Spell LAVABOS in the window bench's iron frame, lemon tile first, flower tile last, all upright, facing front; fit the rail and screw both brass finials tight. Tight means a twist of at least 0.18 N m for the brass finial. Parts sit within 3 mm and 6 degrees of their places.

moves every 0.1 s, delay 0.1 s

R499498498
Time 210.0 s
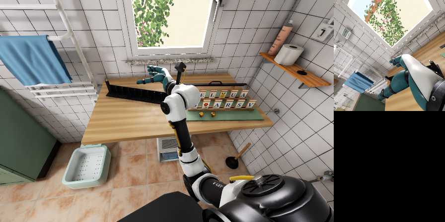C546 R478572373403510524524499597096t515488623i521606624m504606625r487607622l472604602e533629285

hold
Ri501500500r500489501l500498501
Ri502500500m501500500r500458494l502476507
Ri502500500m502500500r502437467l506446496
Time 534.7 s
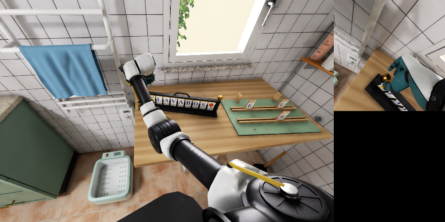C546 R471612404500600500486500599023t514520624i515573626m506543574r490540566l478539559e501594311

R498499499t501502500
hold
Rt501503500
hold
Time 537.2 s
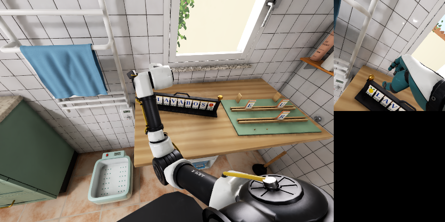C546 R488590390483589542497457590024t515520625i515575626m506543574r490540566l478539559e509615296

R556505498491510499500
R555505498491510499500
R555505497491511499500
R555504497492511499500
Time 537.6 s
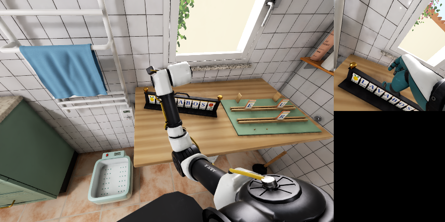C546 R510593390488594533509468594024t515520625i515575626m506543574r490540566l478539559e527617302

R555504497492511499500
R555505498491510498500
R556505498491510499500
R555505498491510499500
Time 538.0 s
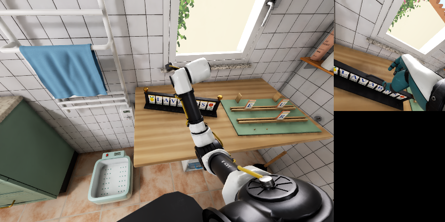C546 R531596389494597523522479595024t515520625i515575626m506543574r490540566l478539559e550614306

R555504498491511499500
R555504498491511499500
R555505498491510499500
R556505498492510499500
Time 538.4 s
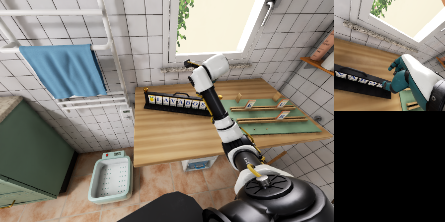C546 R553598389497599512535490593024t515520625i515575626m506543574r490540566l478539559e575605306

R555505498492510499500
R554506498492511499500
R540511499494508499500
R523518499496504499500
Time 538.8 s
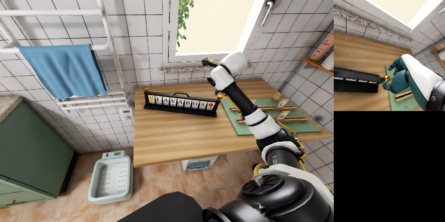C546 R573602389500600502547498588024t515520625i515575626m506543574r490540566l478539559e596589301

R508523499
R502523499
R499517499500501500500
hold
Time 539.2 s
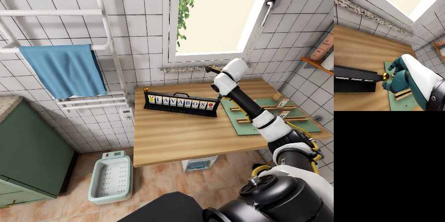C546 R575611388500600500548500588024t515520625i515575626m506543574r490540566l478539559e598589298

hold
hold
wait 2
R501498499
R502497499
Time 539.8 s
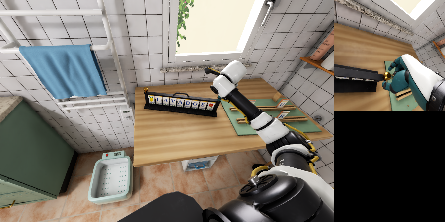C546 R575611388500600500549500587024t515520625i515575626m506543574r490540566l478539559e598590298

hold
hold
hold
R498499499t500506500i500494500
R496500499
